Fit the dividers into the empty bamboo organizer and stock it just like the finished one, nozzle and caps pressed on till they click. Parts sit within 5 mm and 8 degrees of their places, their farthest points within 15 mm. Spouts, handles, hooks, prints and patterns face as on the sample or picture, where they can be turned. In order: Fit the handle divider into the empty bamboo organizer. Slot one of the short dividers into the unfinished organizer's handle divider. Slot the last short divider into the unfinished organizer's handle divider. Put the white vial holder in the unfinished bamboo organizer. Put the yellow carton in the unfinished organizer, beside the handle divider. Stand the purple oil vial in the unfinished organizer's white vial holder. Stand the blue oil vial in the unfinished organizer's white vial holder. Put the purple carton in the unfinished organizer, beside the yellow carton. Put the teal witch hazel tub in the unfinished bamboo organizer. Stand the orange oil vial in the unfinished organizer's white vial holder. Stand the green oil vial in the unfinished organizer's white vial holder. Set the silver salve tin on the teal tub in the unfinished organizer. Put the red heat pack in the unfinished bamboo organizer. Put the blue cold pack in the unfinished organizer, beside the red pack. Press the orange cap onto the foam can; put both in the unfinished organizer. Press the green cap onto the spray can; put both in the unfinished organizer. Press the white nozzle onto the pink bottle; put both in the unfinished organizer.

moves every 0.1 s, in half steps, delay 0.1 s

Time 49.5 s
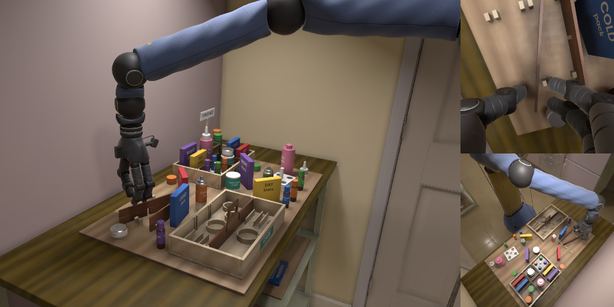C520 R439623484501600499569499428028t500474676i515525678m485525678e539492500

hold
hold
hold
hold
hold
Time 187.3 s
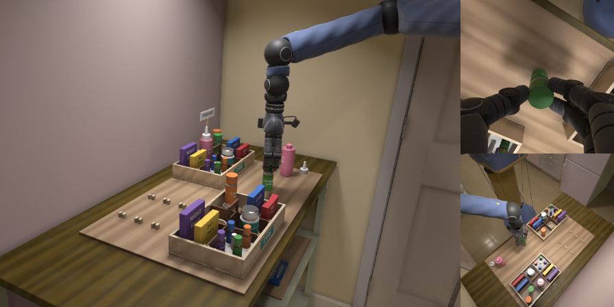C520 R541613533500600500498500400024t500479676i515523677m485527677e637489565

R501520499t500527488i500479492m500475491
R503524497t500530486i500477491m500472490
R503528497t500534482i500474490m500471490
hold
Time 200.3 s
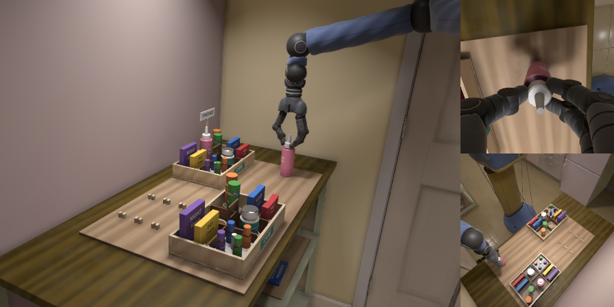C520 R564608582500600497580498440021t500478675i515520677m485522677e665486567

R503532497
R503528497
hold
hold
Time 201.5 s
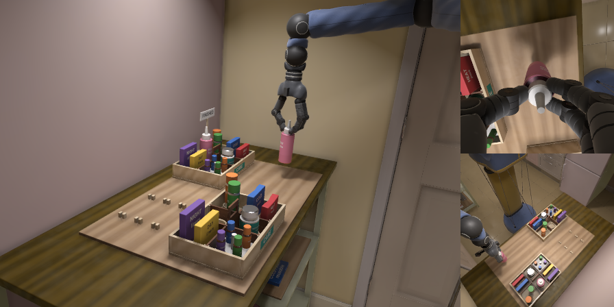C520 R559589572499600497576498435021t500478674i515521677m485522677e664479566

R442464411501516499500e445468498
R445474406499516499500e439466495
R447474404497516500500e436462492
R445472406499516501500e439472492
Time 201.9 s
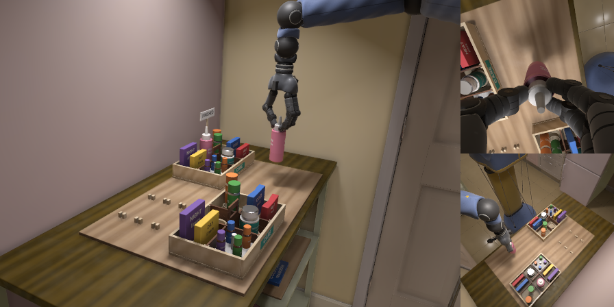C520 R546583553500600497567498426021t500478674i515521677m485522677e651470565

R445474406500518500500e434484492
R445476406500518500500e431482489
R445474406499516501500e424458479
R445474406497516500500e425458477
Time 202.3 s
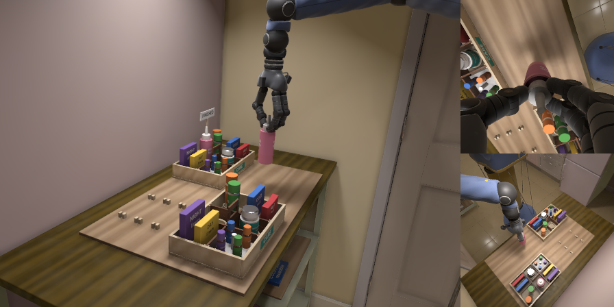C520 R536578535499600498558499419021t500478674i515521677m485522677e639466563

R445474406497516500500e425474477
R445476406499516501500e425486477
R445474406499516501500e425488475
R445474406499516501500e421488470
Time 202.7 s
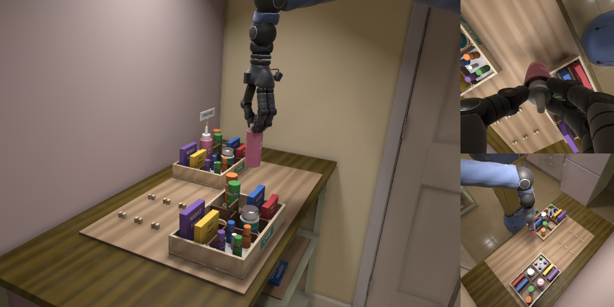C520 R521573512499600497546498411021t500478674i515521677m485522677e618457556

R445476406500516500500e424488470
R445476406500516500500e422470459
R447480404499518501500e422460451
R448486406499518501500e423474452
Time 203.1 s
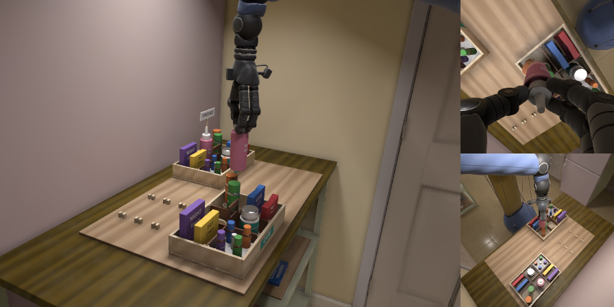C520 R511569494499600498536498407021t500478674i515521677m485522677e604452549

R452518416499514501500e424508462
R459554429499512501500
R470582449499510501500
R481596466500506500500
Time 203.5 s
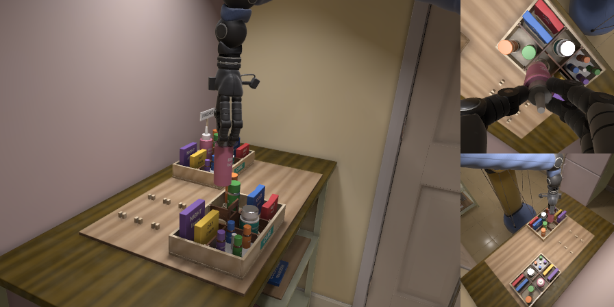C520 R500579476499600497524498403021t500478674i515521677m485522677e583455539

R490596481e463564494
R497588489e477558500
R502566493500500503500e490558507
R501542496e498548510
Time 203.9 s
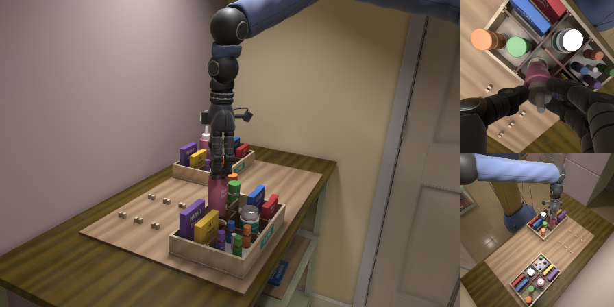C520 R498598473499600498523498403021t500478674i515521677m485522677e576467537

R501520499
hold
hold
hold
hold
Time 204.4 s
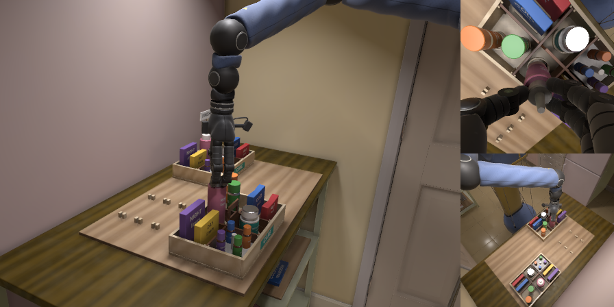C520 R498601473498600497523498403021t500478674i515521677m485522677e576470538

R503504497499500501500
R506512497
R506518497
R503520497
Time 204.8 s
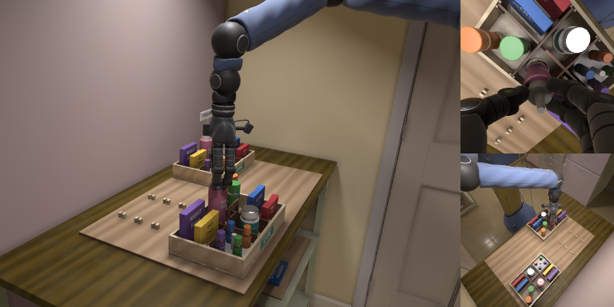C520 R499604473498600497523497403021t500478674i515521677m485522677e577472539

R500518497
R500514497
R501508496
hold
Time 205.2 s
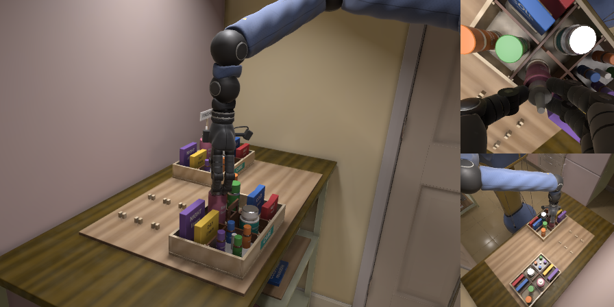C520 R498607473498600497523497403021t500478674i515521677m485522677e576474539

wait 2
Rt500525489i500479492m500478492
R503500497t500509497i500493498m500492498
Rt500499500i500501500m500501500
Rt500498500i500502500m500502500
Rt500498500i500503500m500503500
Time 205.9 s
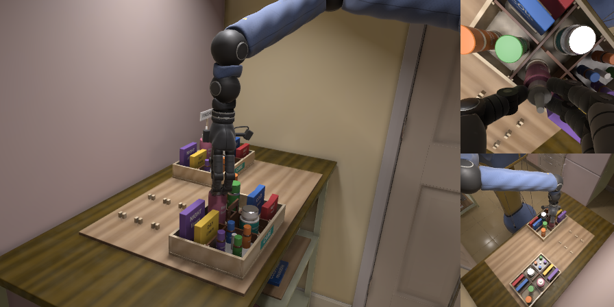C520 R499607473498600497523497403025t500476675i515523677m485524678e576474539

R501498499t500497500i500504500m500504500
R500484497t500486501i500515501m500514500
R501470496500500500500t500476501i500526500m500525500
R501452496t500477501i500524500m500523500
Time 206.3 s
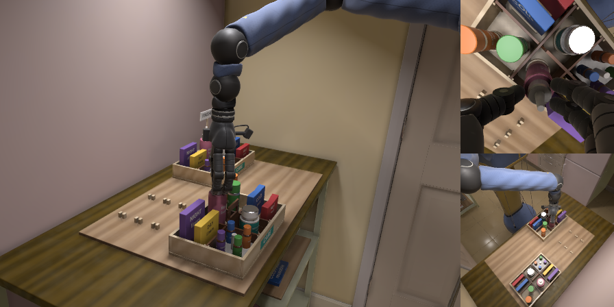C520 R498604473498600497523497403050t500463676i515536678m485536678e577473539

R504436496i500515500m500515500e513462502
R509420492m500505500e516452502
R517412486e518452502
R530412476501500499500e521452502
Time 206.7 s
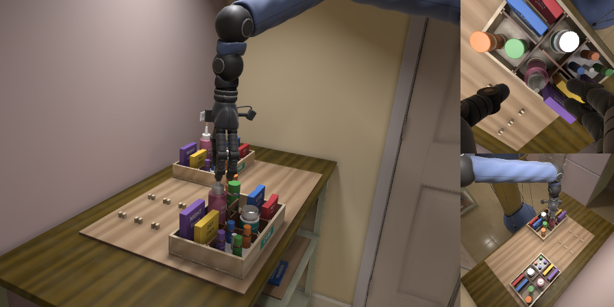C520 R500591472497600497523497403079t500449676i515550678m485550678e579466539

R542416471503500497500e521450499
R547420465
R552424464501500496500
R552432464501500496500e517434486
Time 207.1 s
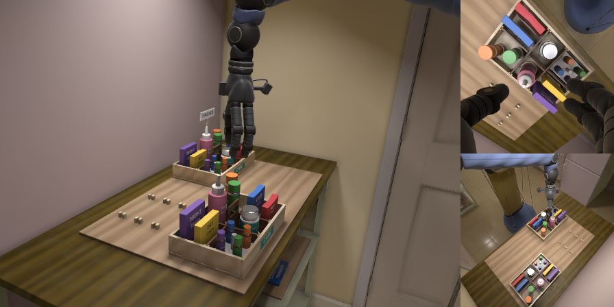C520 R509573467498600498523499403079t500449676i515550678m485550678e585454539

R546444467503500497500e514426480
R533470474e507460487
R522496482500500497500
R510502493
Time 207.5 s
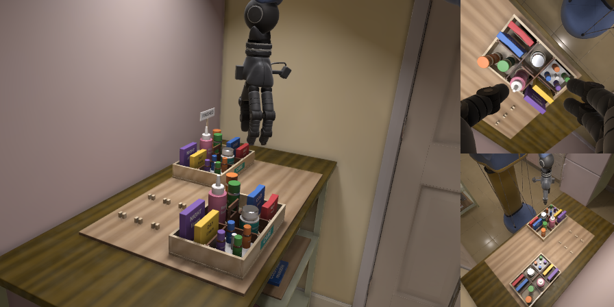C520 R518564461499600500523500403079t500449676i515550678m485550678e588441536

R503500497
hold
hold
hold
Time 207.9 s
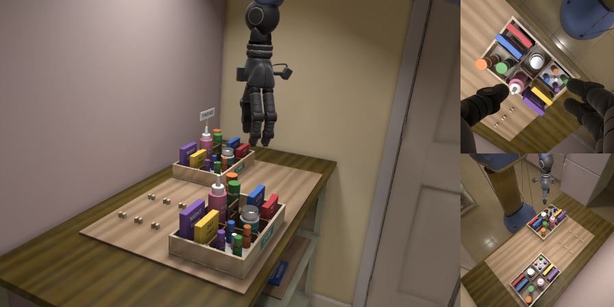C520 R519564461500600499523499403079t500449676i515550678m485550678e588442536

R501496496
R501496496
hold
hold
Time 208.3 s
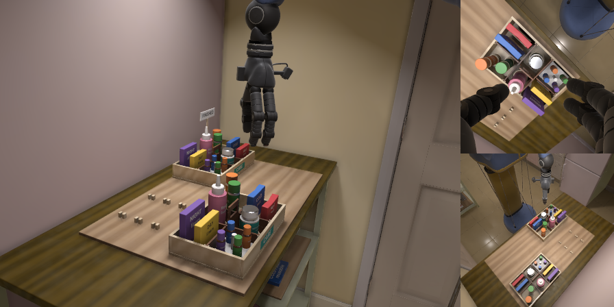C520 R519564461500600499523499403079t500449676i515550678m485550678e588442536

hold
hold
hold
hold
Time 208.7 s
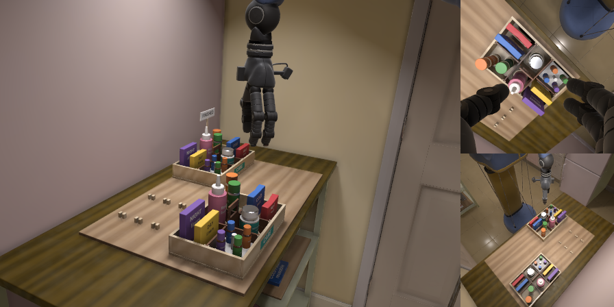C520 R519564461500600499523499403079t500449676i515550678m485550678e587441536

done
